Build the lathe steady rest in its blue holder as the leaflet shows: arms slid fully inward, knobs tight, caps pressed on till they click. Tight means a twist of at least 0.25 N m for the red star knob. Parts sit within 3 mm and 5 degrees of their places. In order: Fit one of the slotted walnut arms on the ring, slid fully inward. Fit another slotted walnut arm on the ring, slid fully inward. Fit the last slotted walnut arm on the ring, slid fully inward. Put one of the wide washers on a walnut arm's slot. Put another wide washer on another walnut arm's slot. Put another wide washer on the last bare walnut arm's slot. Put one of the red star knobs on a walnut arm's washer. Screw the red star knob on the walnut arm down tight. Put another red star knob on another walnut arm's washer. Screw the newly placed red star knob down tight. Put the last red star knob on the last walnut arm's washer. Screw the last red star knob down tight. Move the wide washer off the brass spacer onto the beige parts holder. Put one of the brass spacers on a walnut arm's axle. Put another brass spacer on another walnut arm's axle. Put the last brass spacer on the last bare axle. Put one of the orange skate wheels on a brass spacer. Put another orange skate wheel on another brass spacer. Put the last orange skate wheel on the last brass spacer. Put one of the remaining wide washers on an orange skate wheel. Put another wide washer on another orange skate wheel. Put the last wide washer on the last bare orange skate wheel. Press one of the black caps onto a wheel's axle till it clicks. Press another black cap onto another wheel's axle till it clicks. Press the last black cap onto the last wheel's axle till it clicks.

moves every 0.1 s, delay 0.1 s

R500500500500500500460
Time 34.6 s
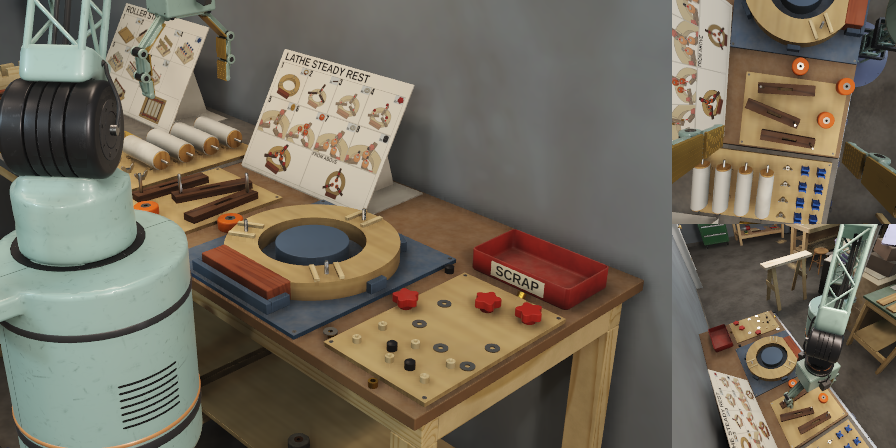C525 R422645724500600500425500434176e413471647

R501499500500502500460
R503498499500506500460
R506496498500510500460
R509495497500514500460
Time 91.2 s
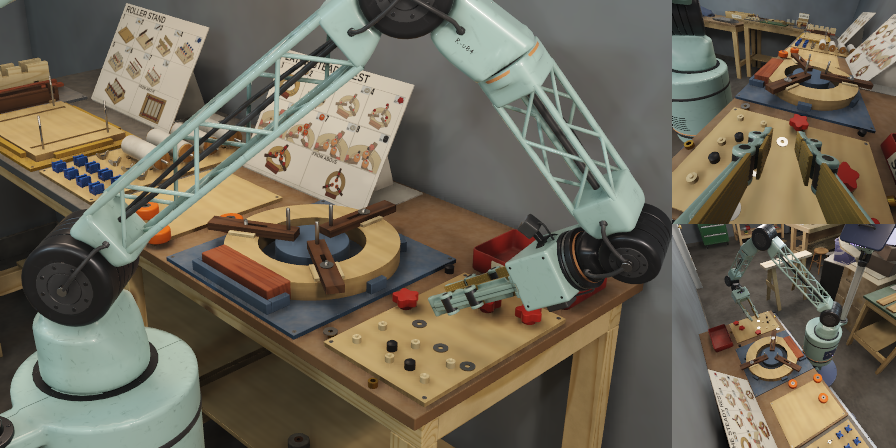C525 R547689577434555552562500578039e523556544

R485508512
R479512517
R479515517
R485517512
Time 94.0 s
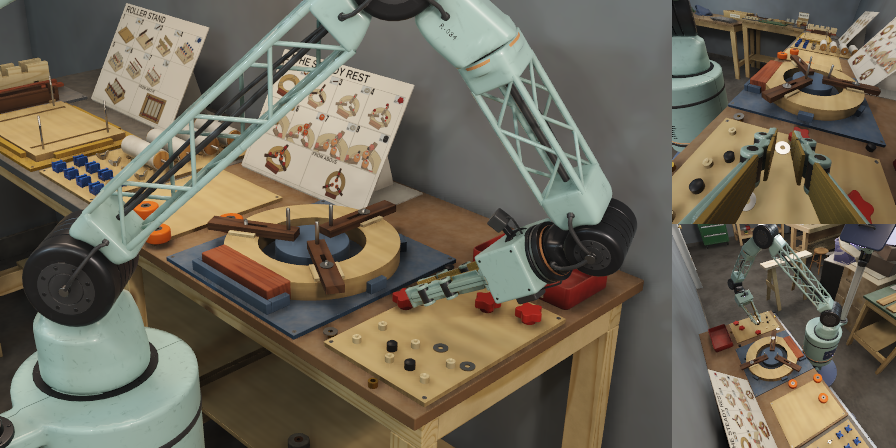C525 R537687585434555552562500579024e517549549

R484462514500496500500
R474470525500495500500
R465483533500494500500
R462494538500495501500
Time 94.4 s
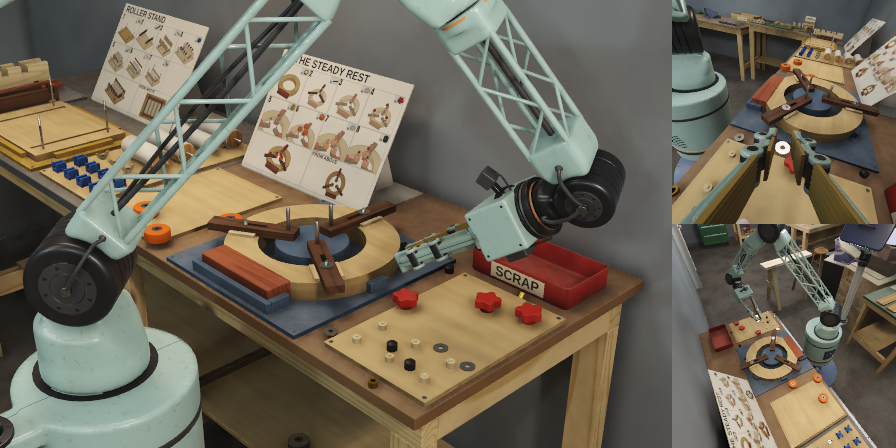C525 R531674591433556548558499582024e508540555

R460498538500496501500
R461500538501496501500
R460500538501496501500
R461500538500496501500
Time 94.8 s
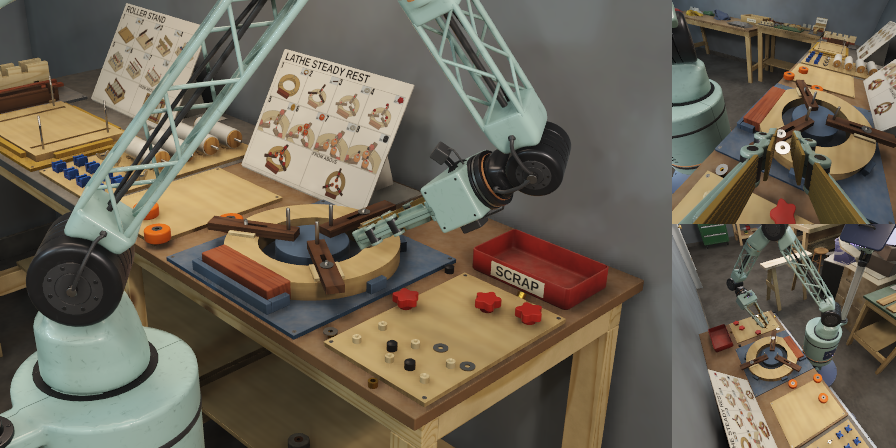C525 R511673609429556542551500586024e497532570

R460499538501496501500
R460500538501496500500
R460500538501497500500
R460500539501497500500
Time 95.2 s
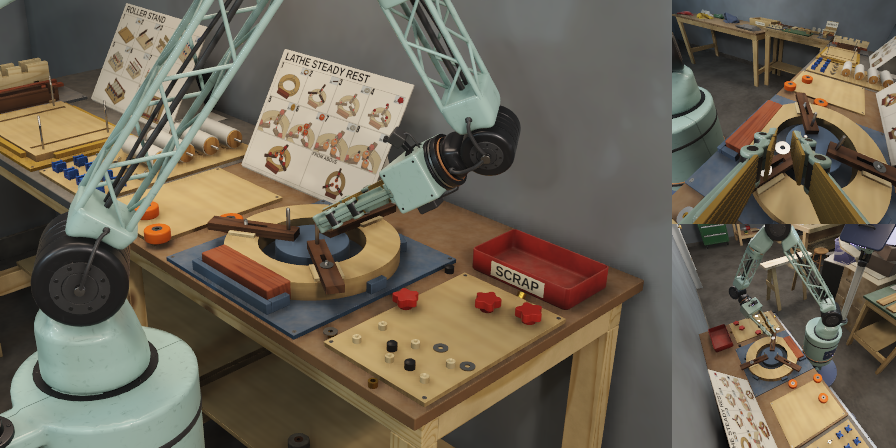C525 R496673624426556537545500589024e491529579

R461500538501497501500
R460500538501497501500
R461501538501497501500
R460501538501497501500
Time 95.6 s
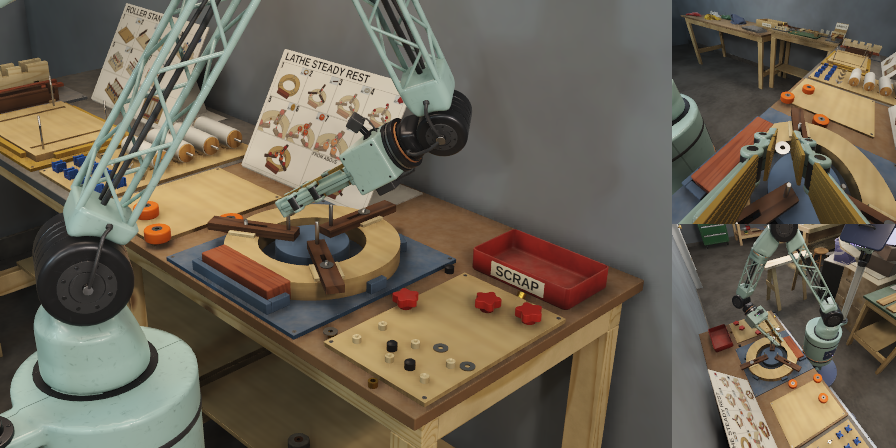C525 R479673641424556532539501592024e483526591

R462504537502498501500
R467515532502497501500
R474525525502497501500
R486527515
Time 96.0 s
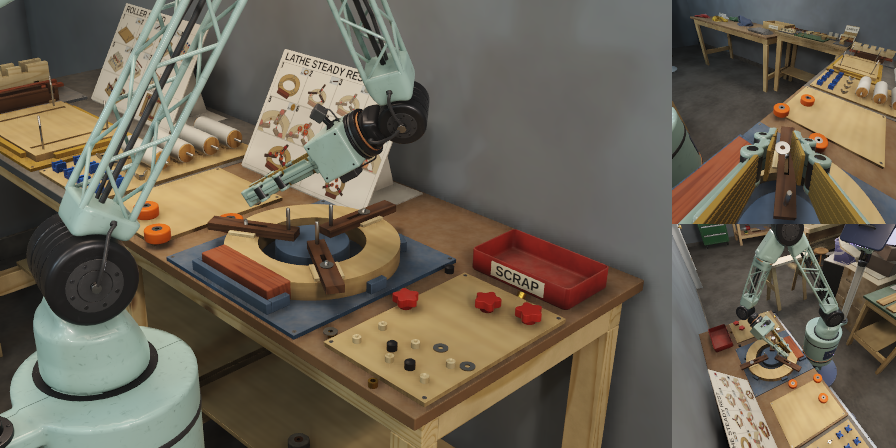C525 R461677657421555526532501595024e478528607

R495521505501501501500
R501512500
hold
hold
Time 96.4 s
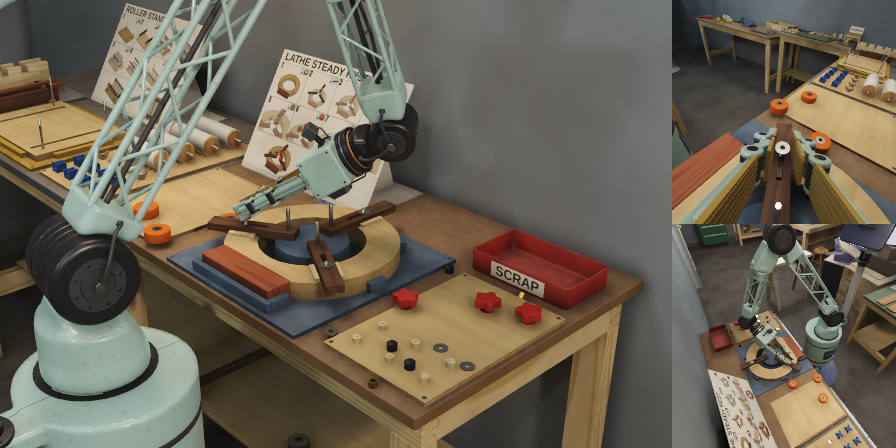C525 R458685660420554526531501595024e483532611

R500501500
R500501500500500499500
R500500500
R500501500
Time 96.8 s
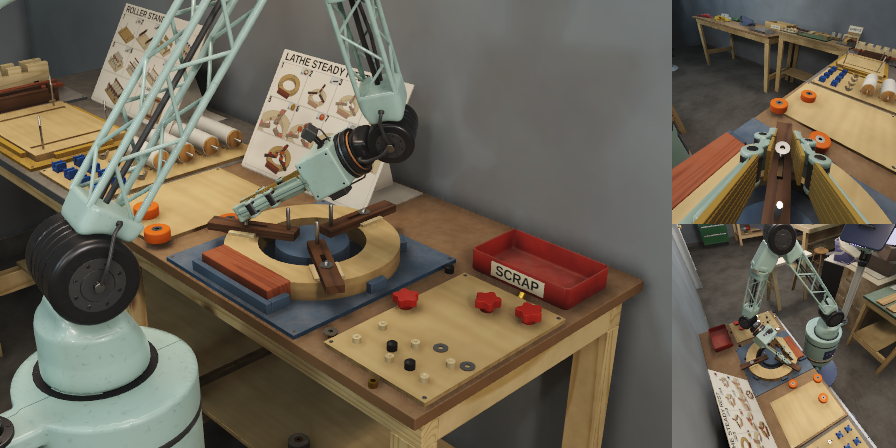C525 R458685660420554527532500595024e483532611

R500504500
R500506500
R500507500
R500505500
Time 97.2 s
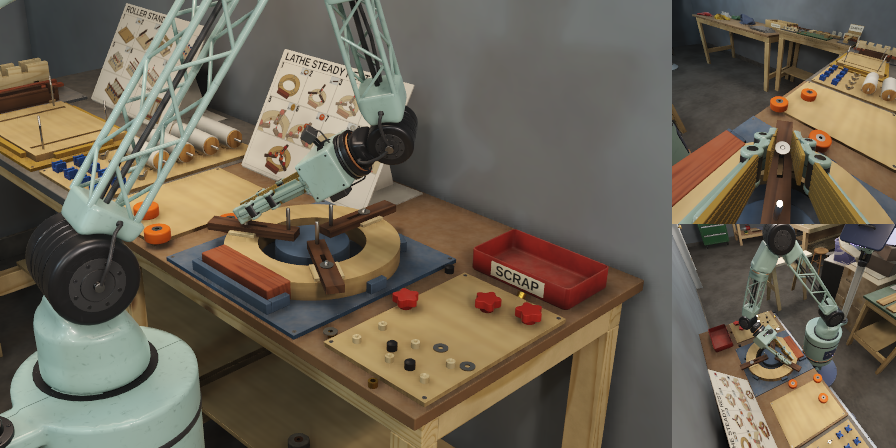C525 R458686660421555527532500595024e484533611

hold
R500500500
hold
hold
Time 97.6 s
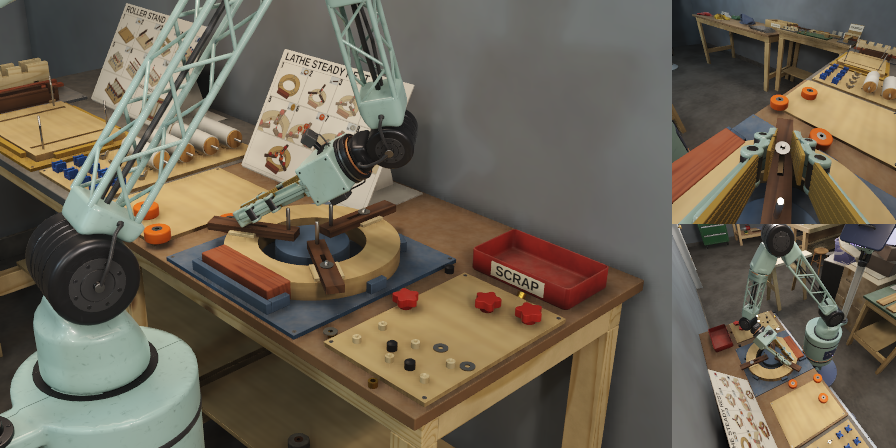C525 R458687660421555527532500595024e485534612

R500500500500500500510
hold
hold
hold
hold
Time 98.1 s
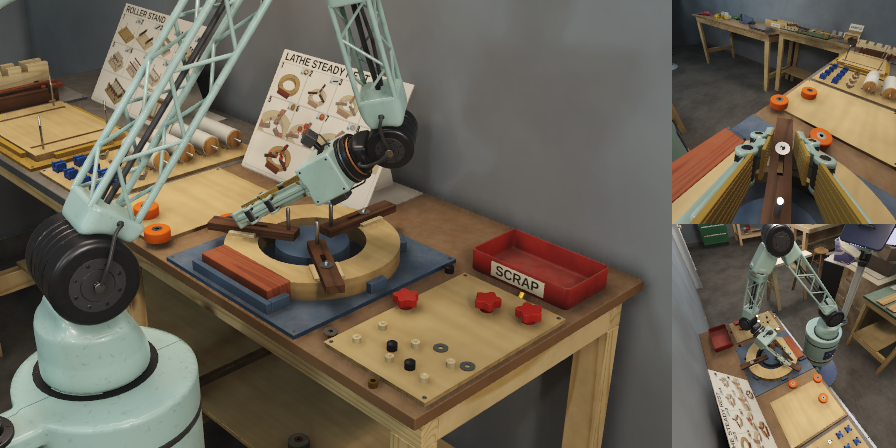C525 R458687660420554527532500595034e485534612

hold
R500495500500500500532
R500486500501500499500
R502478498502498496500
R507474494504496491500
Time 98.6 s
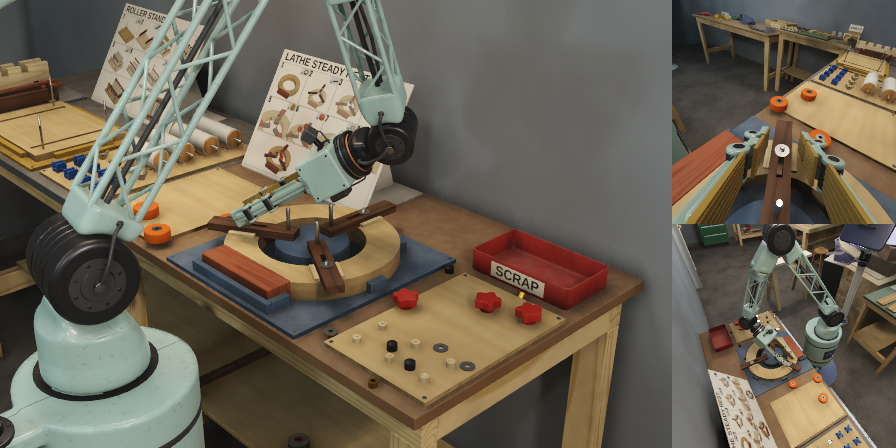C525 R458683659421555527531499595064e479529609

R514476489505494488500
R522482484505492487500
R529490480505492487500
R533496475505491487500
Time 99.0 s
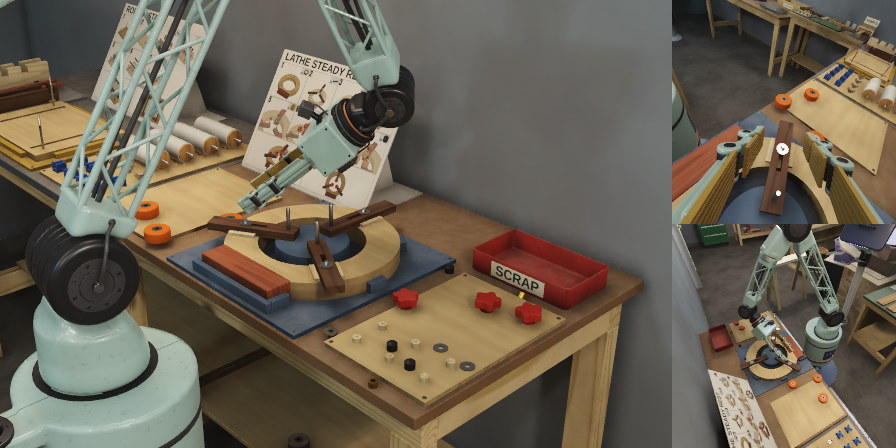C525 R464675655429566525523488597066e468521600

R536500473504491487500
R538501473503491487500
R537501471503490486500
R537502472502489486500
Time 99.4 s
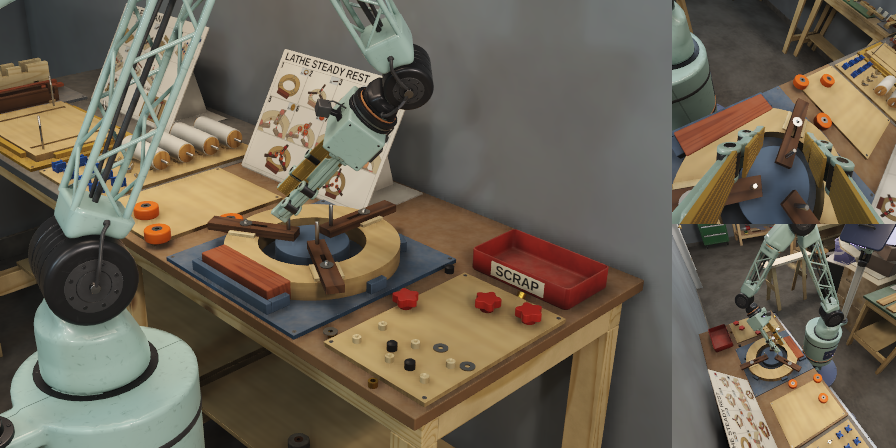C525 R480673644439576523508477597066e464517592

R537501472501489486500
R537501472501489486500
R537501472501489486500
R539502472500489486500
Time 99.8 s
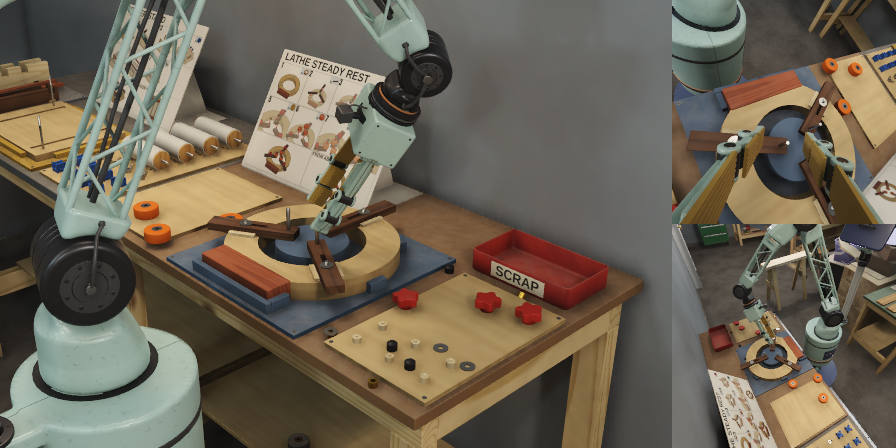C525 R498673630454587519486472595066e461515584

R538501472500489486500
R538501472500489485500
R537501472499489485500
R537501472498488486500
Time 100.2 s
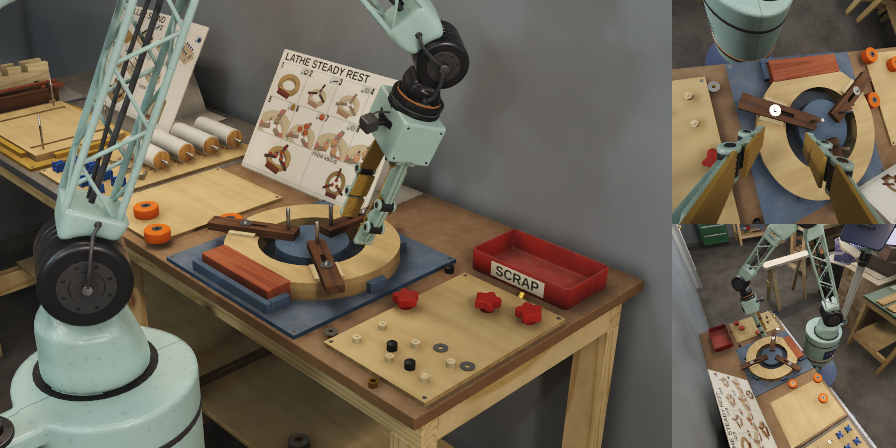C525 R513674620466593516468473591066e460514580

R536504473497488486500
R534507475497488486500
R528511479497489487500
R522517483497489488500
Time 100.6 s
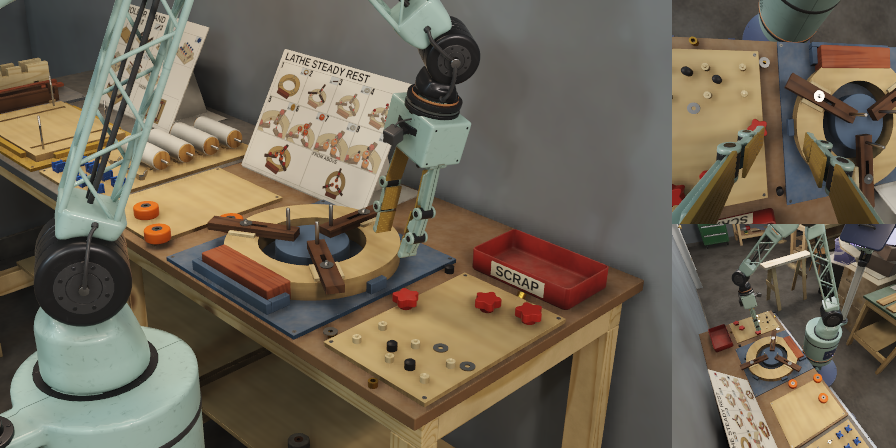C525 R528675608482598511449481584066e459513576

R513520490497491489500
R507518496497494491500
R502512498498496494500
R500506500
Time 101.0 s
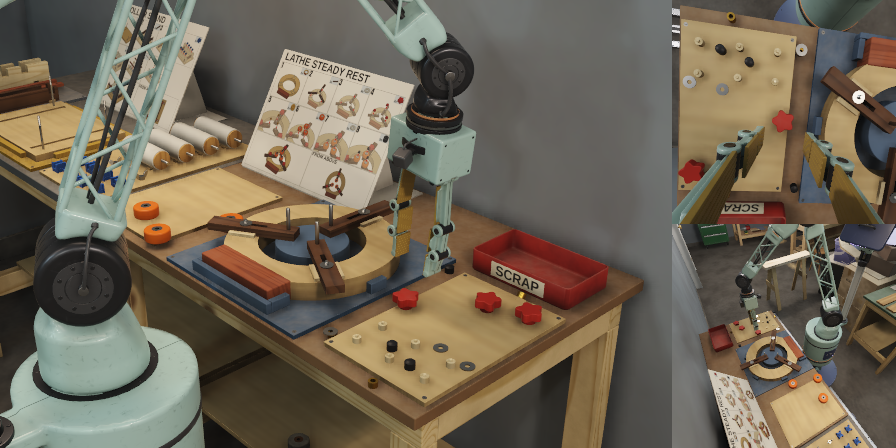C525 R535682603494600507436491576066e460513576

hold
hold
hold
hold
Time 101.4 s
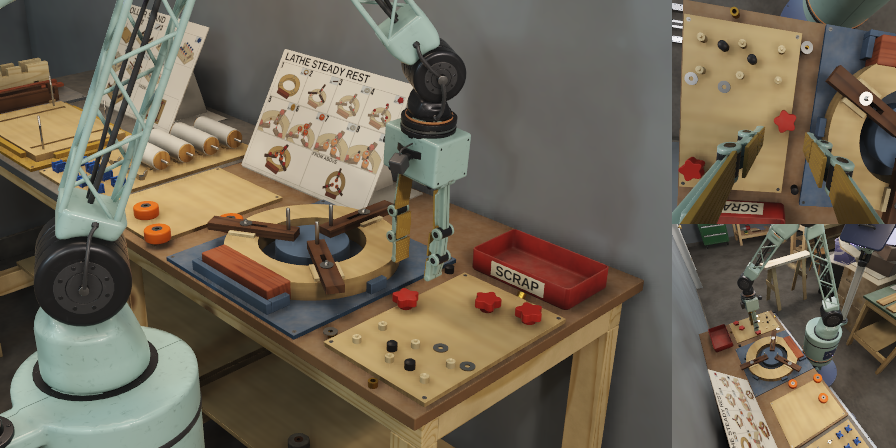C525 R535683603496600506435493575066e460513577

R497508496
R493515493
R492521494
R492522496
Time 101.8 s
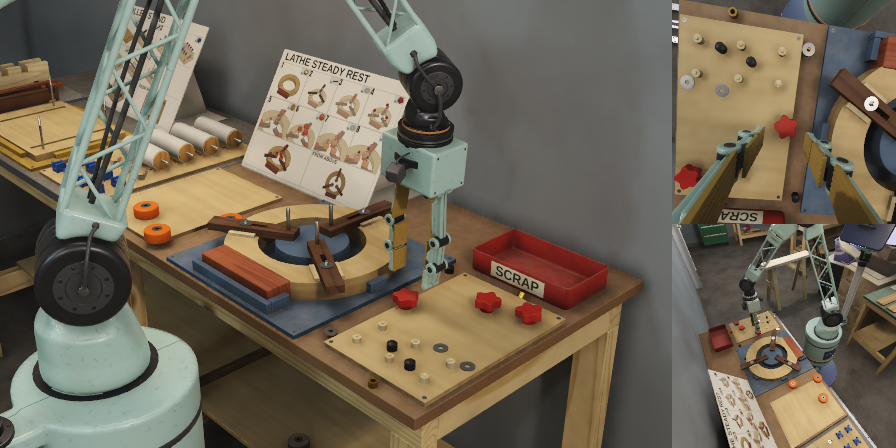C525 R532689601496600506435493575066e462514577

R496521498
R497519499
R499515501
R499511501
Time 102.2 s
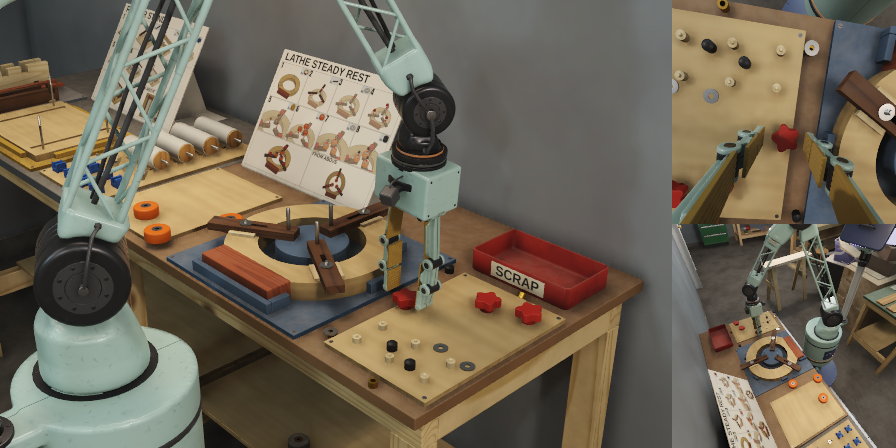C525 R531697600496600506435493575066e467516578

hold
R500502500
hold
R500500500500500500467
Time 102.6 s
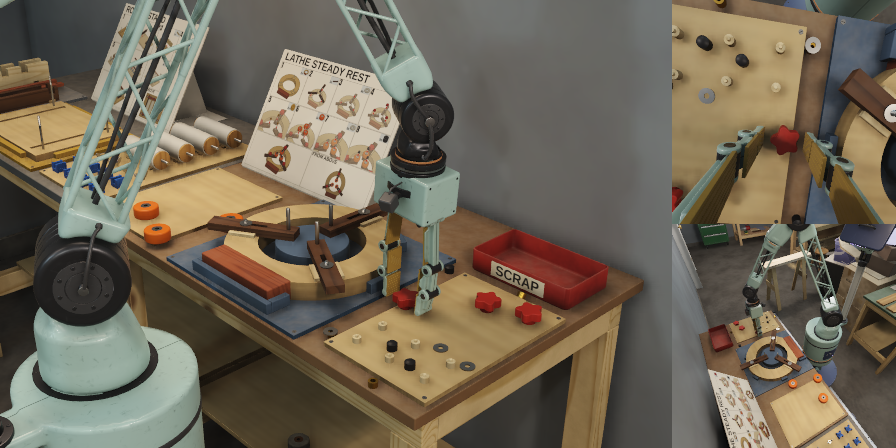C525 R531699601496600506435493575066e469517579

hold
hold
hold
hold
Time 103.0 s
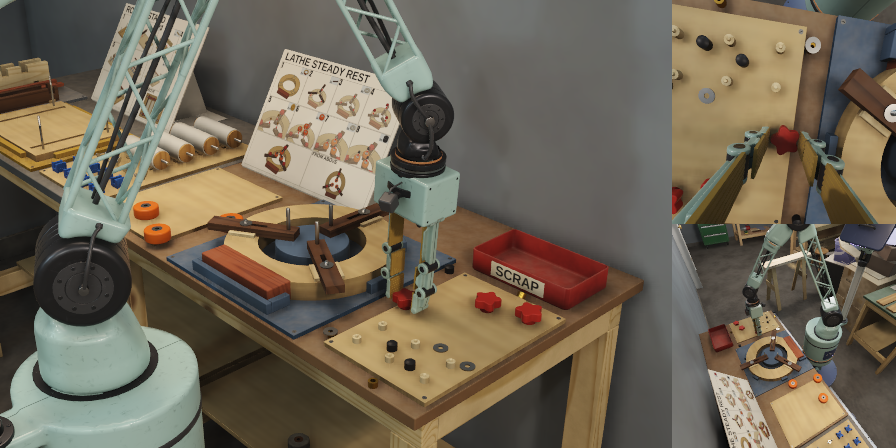C525 R531699601496600506435493575044e469517579

hold
R500495500
R500484500
R500477500
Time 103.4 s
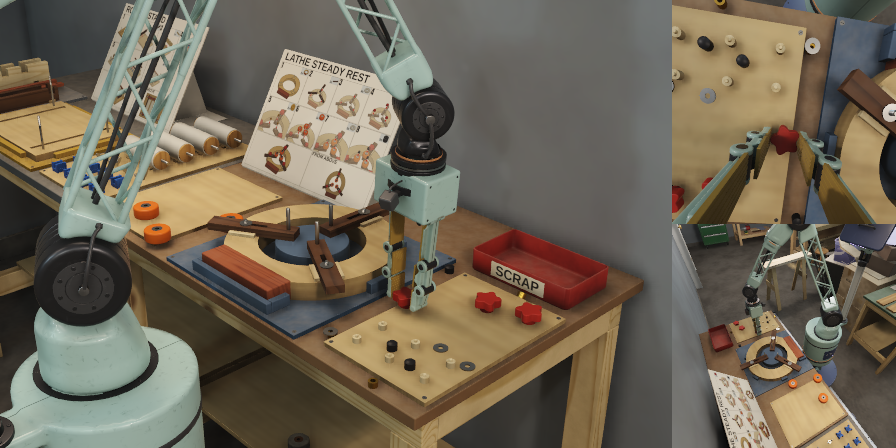C525 R531697601496600506435493575043e468517578

R500476500
R501483500
R501492500
R501499500
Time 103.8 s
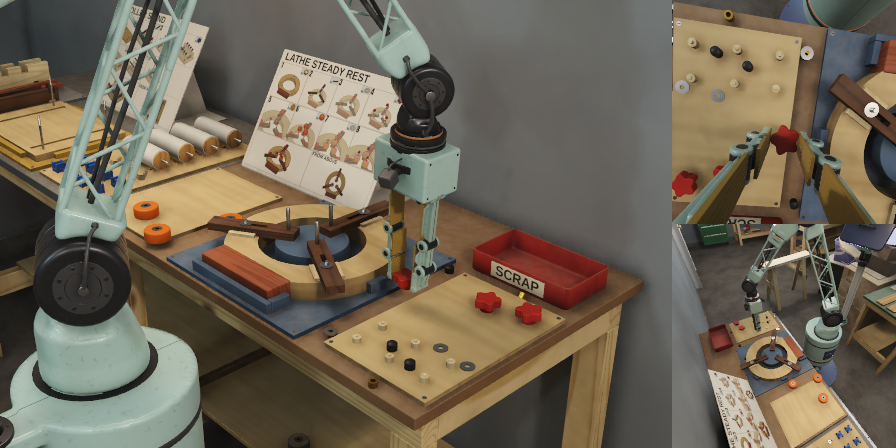C525 R531688601497600506435493575043e461514576

hold
hold
R492496503500497500500
R482491507499494499500
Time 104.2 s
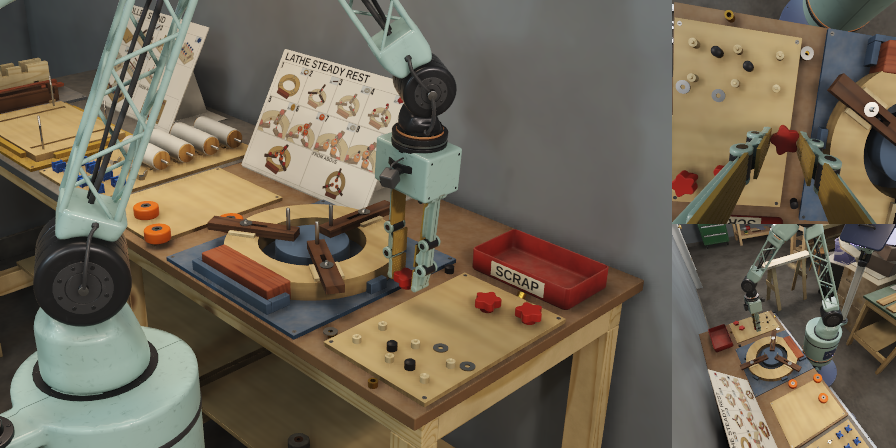C525 R531688601496600506434493575043e461514576

R471485512499490498500
R464481516499487499500
R458479518499486500500
R457479519499485500500
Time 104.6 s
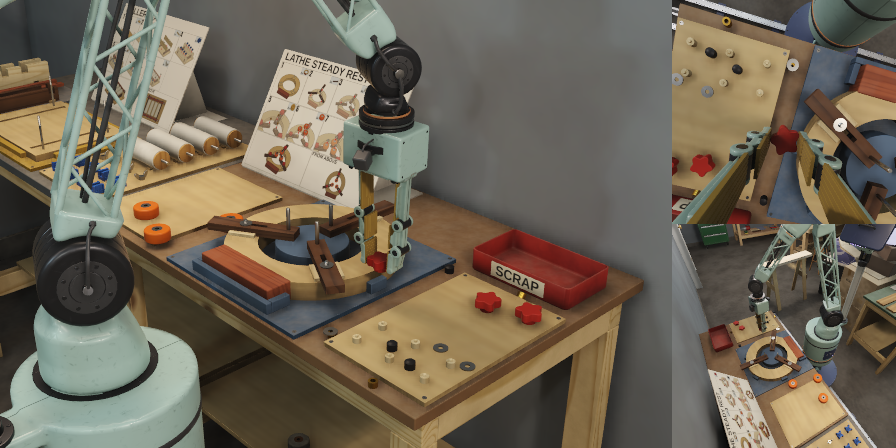C525 R515680607499600503421498561043e442508576

R458482518499484501500
R461488517500484501500
R470501514500485502500
R479512509500486502500
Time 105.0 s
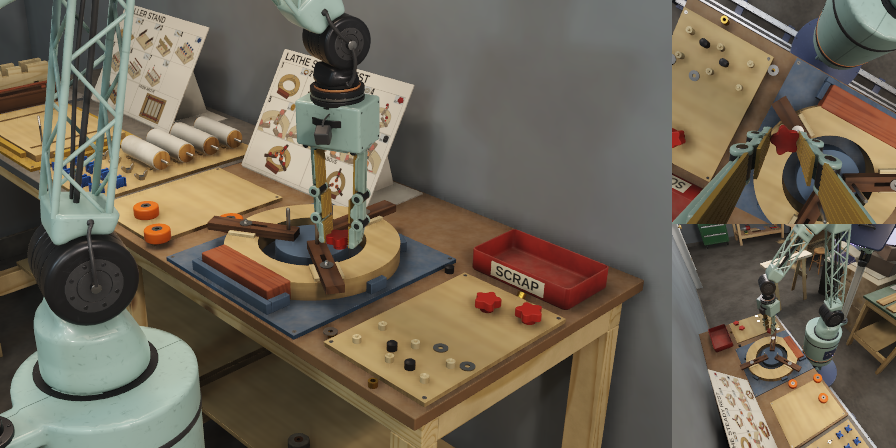C525 R500675614502600500410501543043e429505575

R491518505500491502500
R496516501501496502500
R500510501
R500503500500500500500
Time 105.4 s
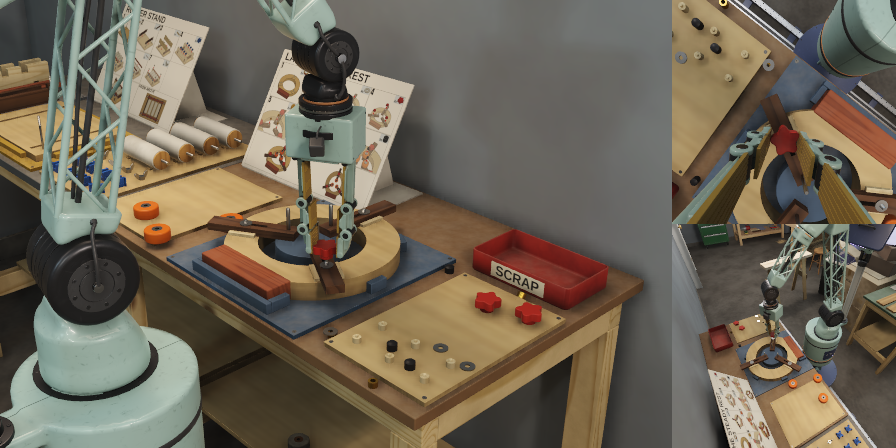C525 R496682616499600500406499533043e432506578

hold
hold
R500504500
R500507500
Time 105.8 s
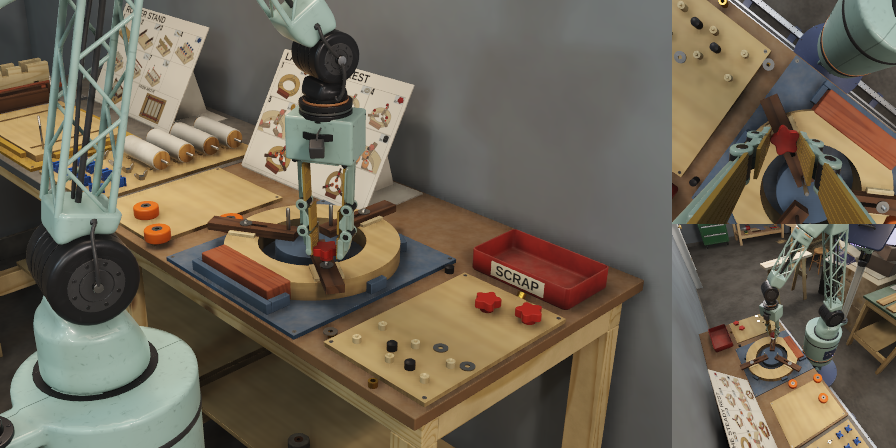C525 R496682616500600500406500533043e432506578

R501505500
hold
hold
R500500499500517499500
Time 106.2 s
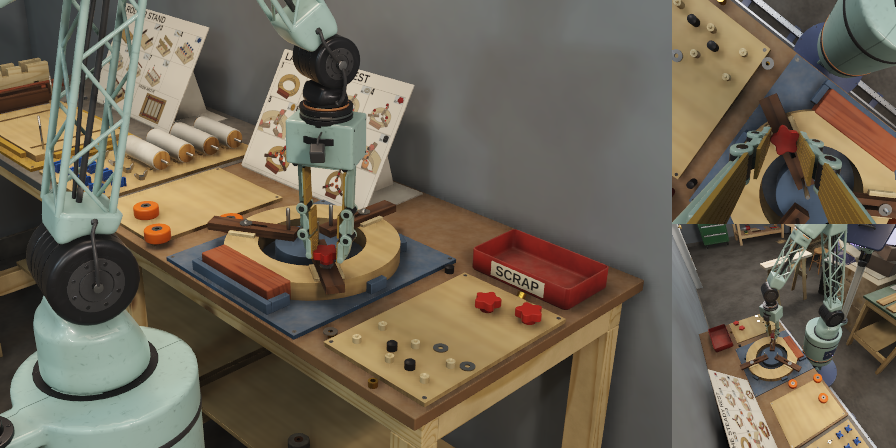C525 R496684616500600500406500533043e434506579

R500500499500534499500
R500500499500541500500
R500500499500541500500
R500500499499540500500
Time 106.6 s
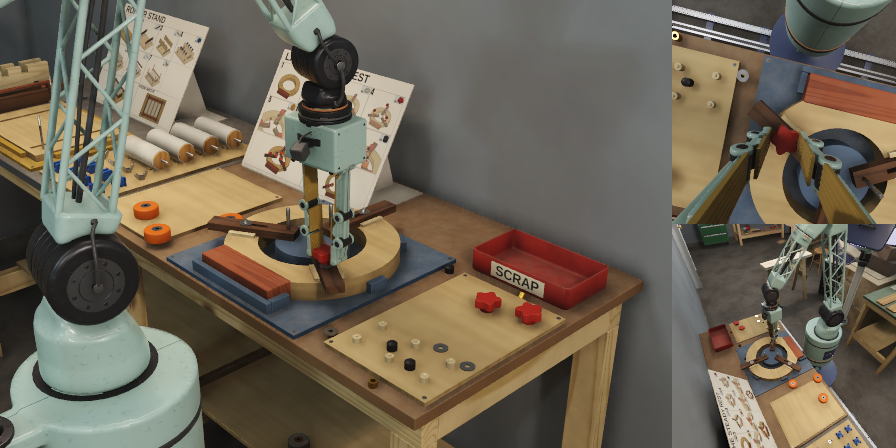C525 R496684616500600500438500578043e433506579

R500500499499540500500
R500500499500541500500
R500500499500541500500
R499500499500541500500
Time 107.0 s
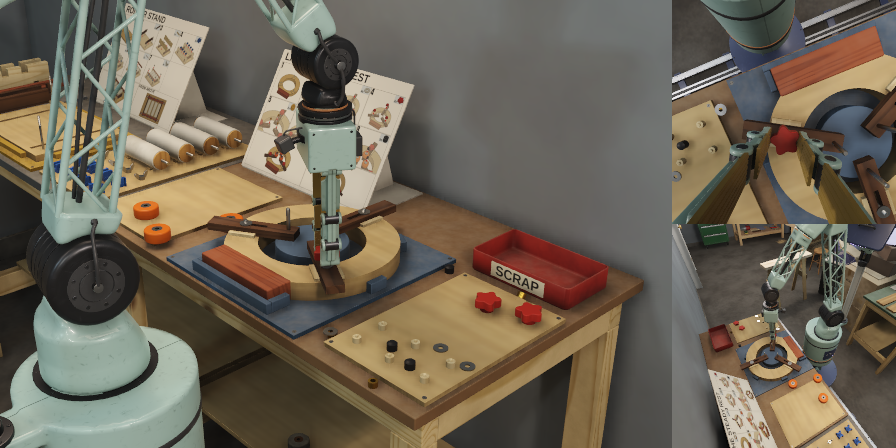C525 R496684616500600500487500599043e433506579

R499500500499541500500
R499500500499541500500
R500500500500540500500
R500500500500540501500
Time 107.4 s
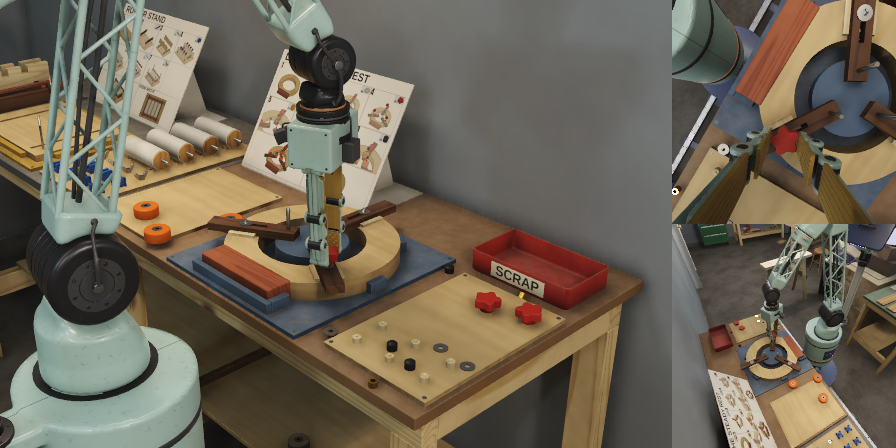C525 R495684615501600500547500588043e433506579

R500500500500541501500
R500500500500540500500
R500500500500540500500
R500500500500540500500
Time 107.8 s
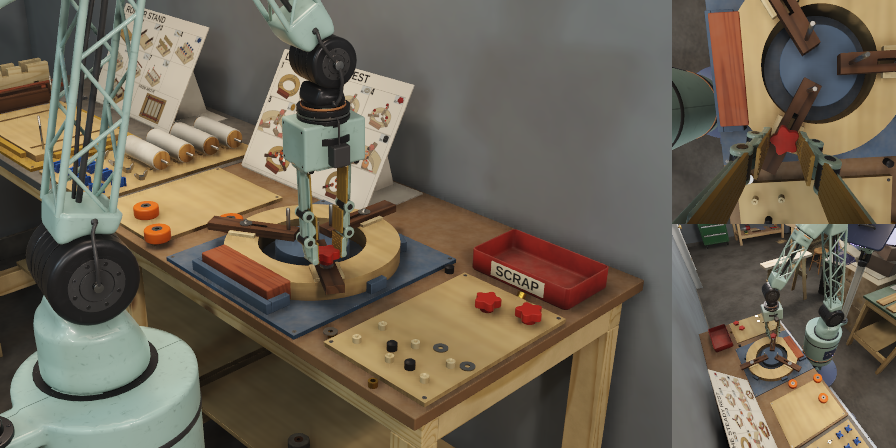C525 R495684616500600499590500544043e433506579

R500500500501540500500
R500500500500540500500
R500500500500540500500
R500500501500540500500
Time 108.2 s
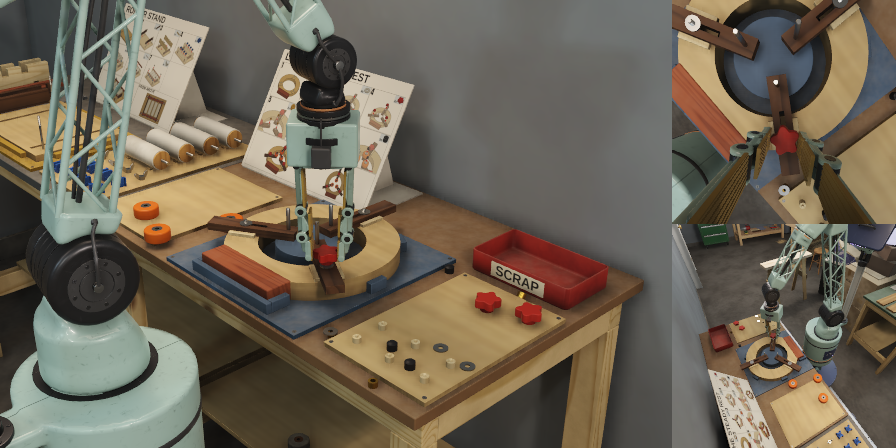C525 R495684616500600500597500477043e433506579

R500500500501540500500
R501500500500540500515
R501500500500530500500
R500500500500513500500
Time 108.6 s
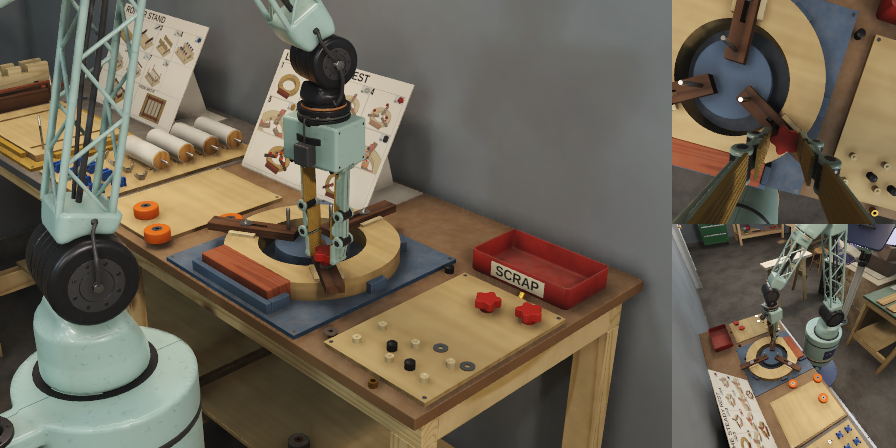C525 R495684616500600499570500429045e433506579

R500500500
hold
R500500500500489500500
R500500500500472500500
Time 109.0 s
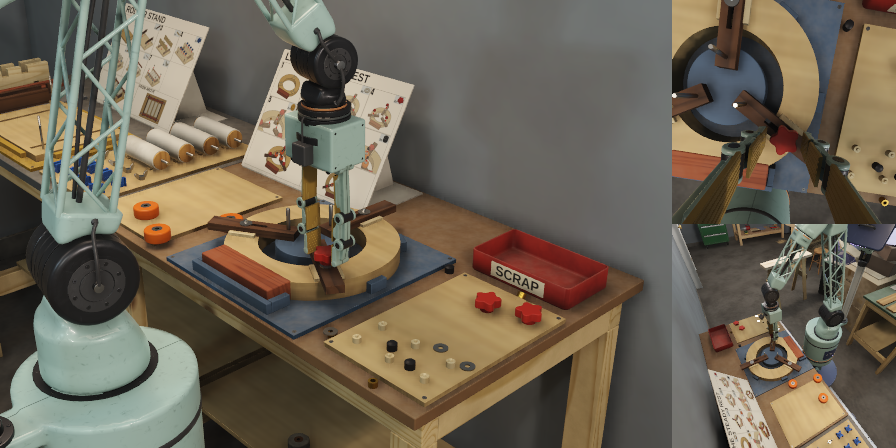C525 R495684616500600500570500429058e433506579

R500500500500462500500
R500500500500460500500
R500500500500459500500
R500500500500459500500
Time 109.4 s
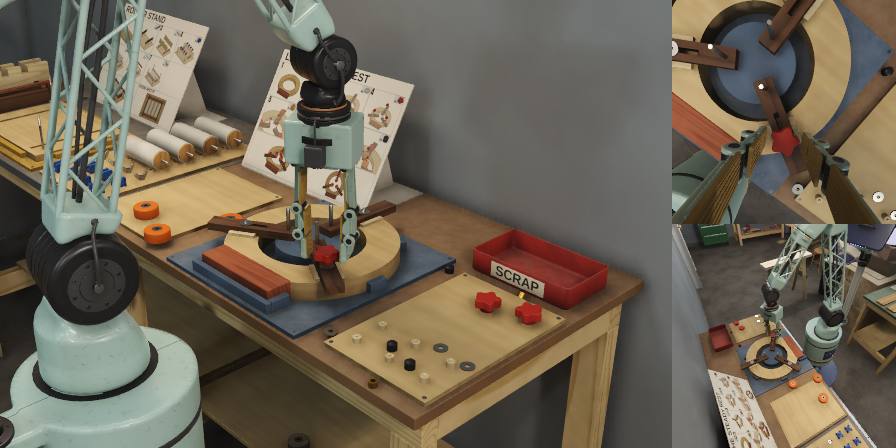C525 R495684616500600500597500477058e433506579

R500500500500460500500
R500500499500460501500
R500500499500459501500
R500500500500460500500
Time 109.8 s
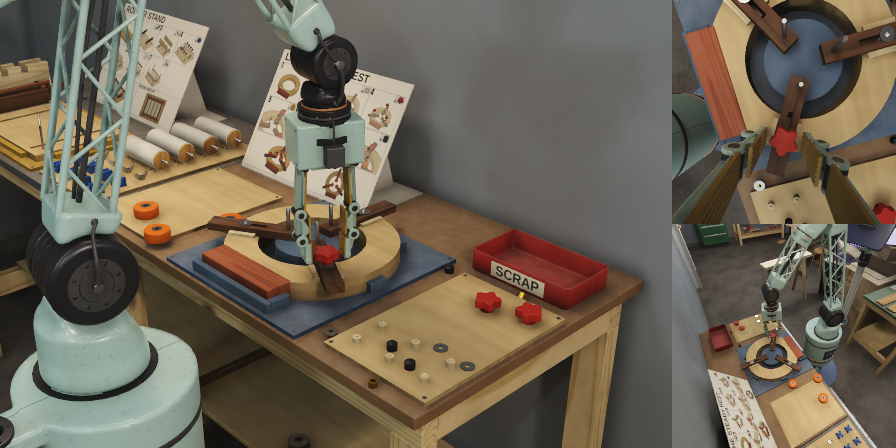C525 R495684616500600500592500539058e433506579

R500500500500460500500
R500500500500460500500
R501500500500460500500
R500500500500459500500
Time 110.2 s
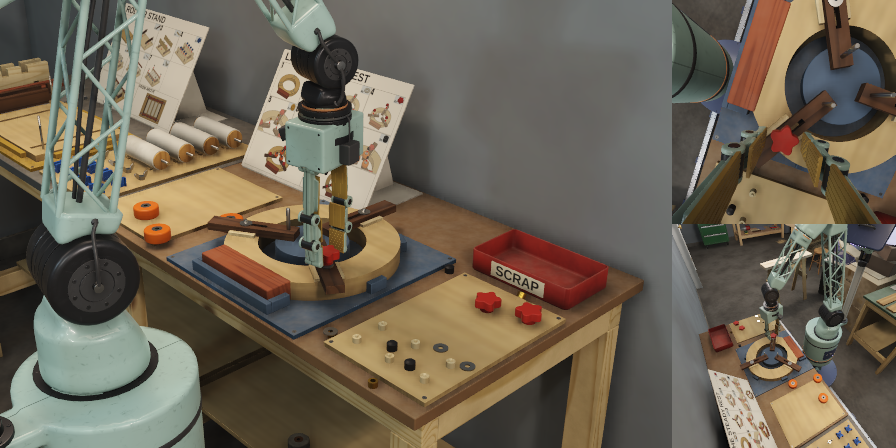C525 R495684616500600500546500589058e433506579

R500500500500460500500
R500500500500460500500
R500500500500460500500
R500500500500460500500
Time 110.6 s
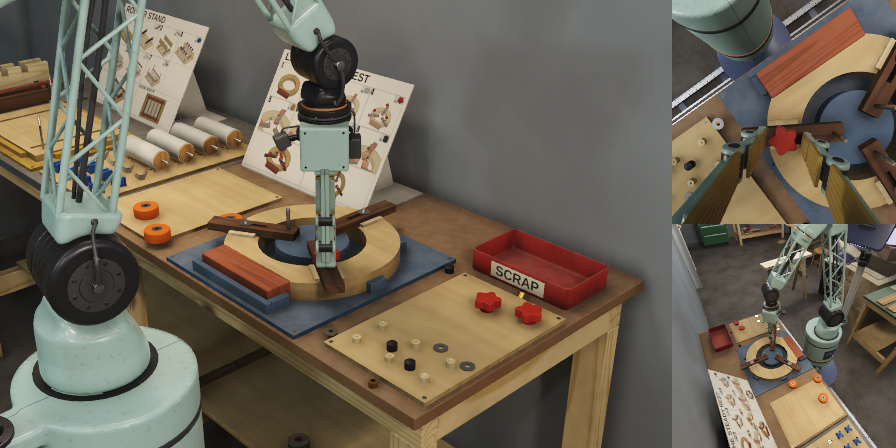C525 R496684616500600500485500599058e433506579

R500500499500460500500
R500500499500460500500
R500500500500460500500
R500500500500460500500
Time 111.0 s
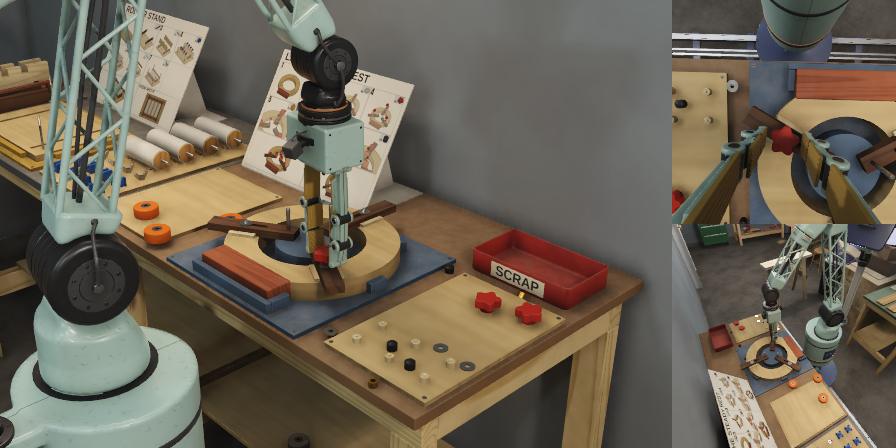C525 R495684616500600500436500577058e433506579

R500500500500459500500
R500500500500459500500
R500500500500460500500
R501500500500460500500
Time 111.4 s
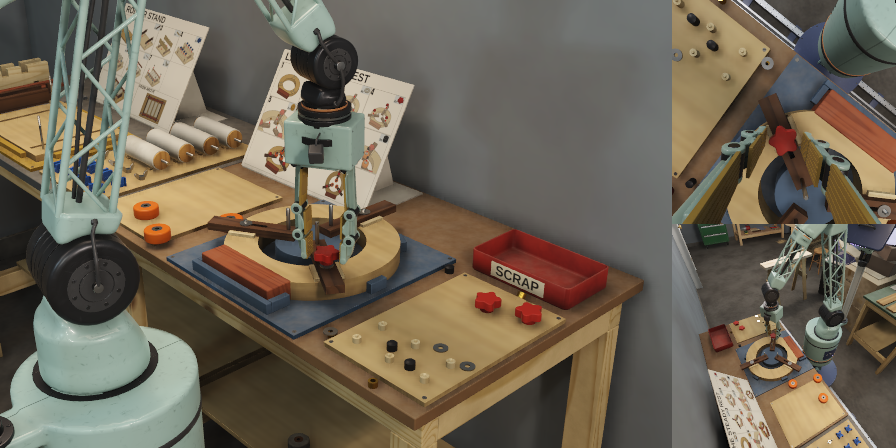C525 R495684616500600500403500525058e433506579

R500500499500460500500
R500500499500460500500
R500500500500460500500
R500500500500460500500
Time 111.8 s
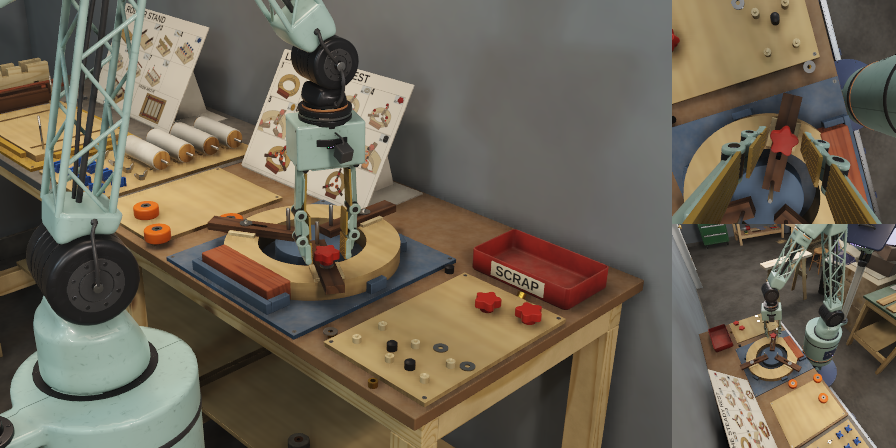C525 R496684615500600500407500464058e433506579

R500500500500460500500
R500500500500459500500
R500500500500460500500
R500500500500460500500
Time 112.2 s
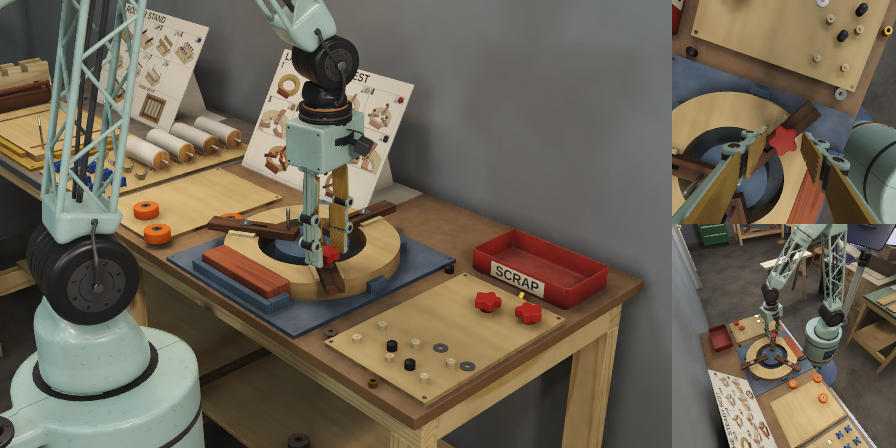C525 R496684616500600500446500416058e433506579

R500500500500460500500
R501500500500460500500
R500500499500465500500
R500500499500480500500
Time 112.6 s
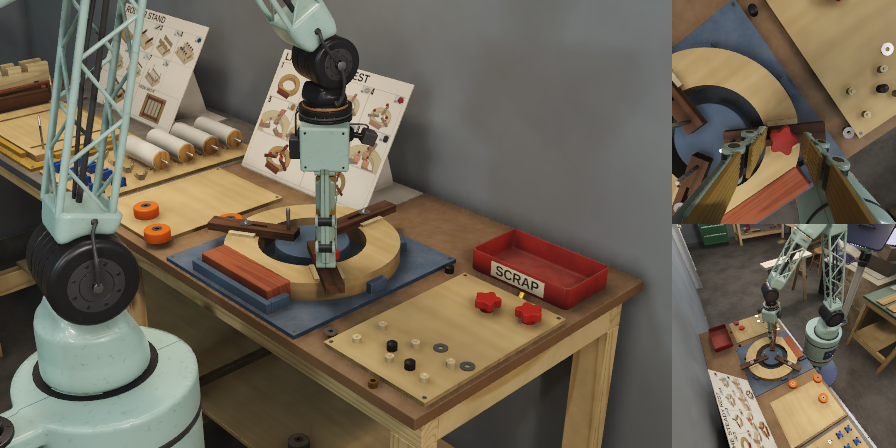C525 R496684615500600500509500400058e434506579

R500500500
hold
hold
R500500500500500500475
hold
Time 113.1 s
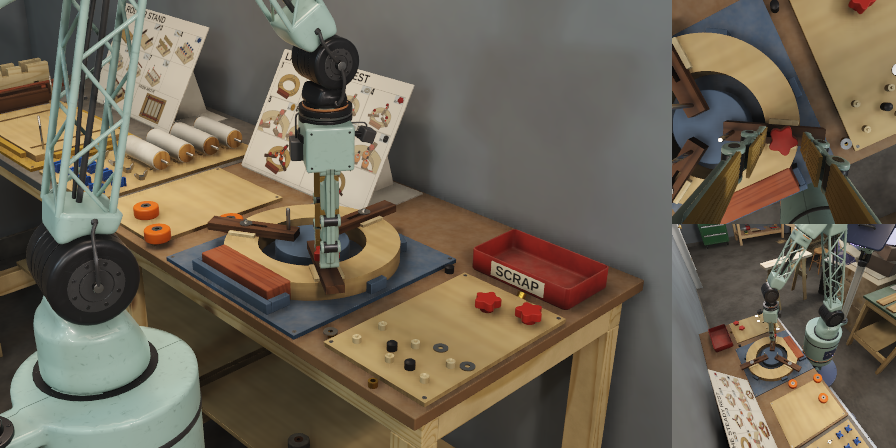C525 R496684615500600500514500401058e434506579

hold
hold
hold
hold
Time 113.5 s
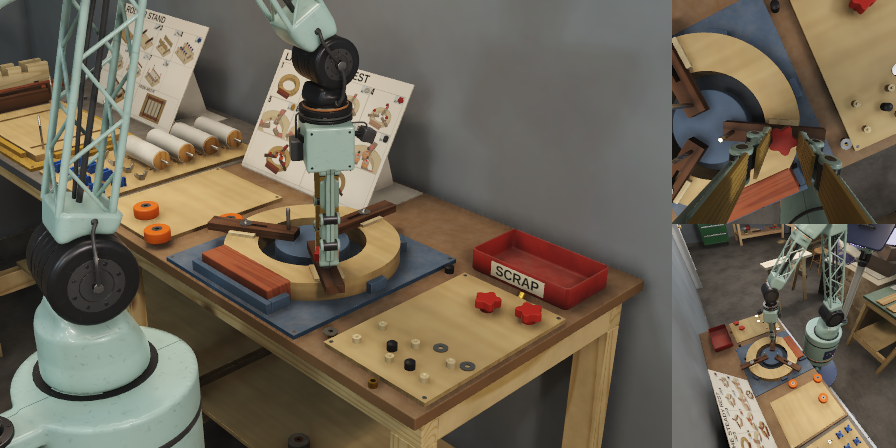C525 R496684615500600500514500401043e434506579

R500500500501505500500
R499500500500521500500
R499500500500535500500
R499500500501540500500
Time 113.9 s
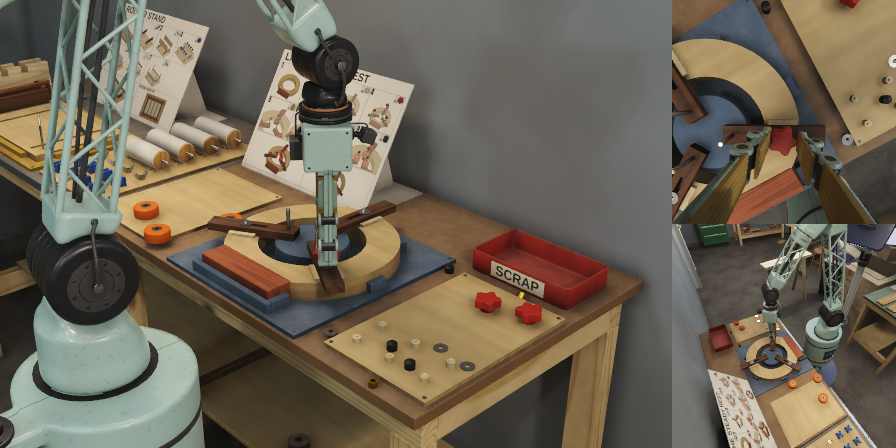C525 R496684615500600500500500400043e434506579

R499500500500540500500
R499500500500539500500
R499500500501539500500
R499500500501539500500
